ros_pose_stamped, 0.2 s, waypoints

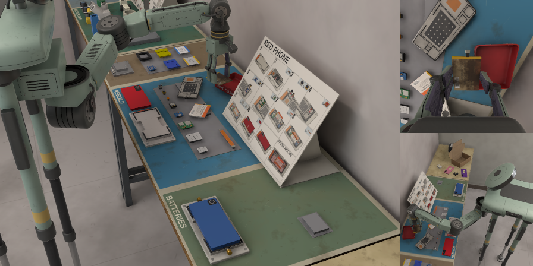R 721 311 81, -1 -1 -100, 90 43 -1, 57. Base. Camera 383 -1233 889, 14 82 -56, 98 -18 -3
pose: {position: {x: 0.7210, y: 0.3114, z: 0.0807}, orientation: {x: -0.533, y: -0.846, z: 0.007, w: 0.002}}
gripper: {position: 0.0568}
base: {forward: 0.0000, left: 0.0000, turn_left: 0.000}

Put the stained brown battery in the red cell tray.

pose: {position: {x: 0.7906, y: 0.3277, z: 0.0682}, orientation: {x: -0.515, y: -0.857, z: -0.001, w: 0.001}}
gripper: {position: 0.0481}
base: {forward: 0.0005, left: 0.0001, turn_left: 0.000}
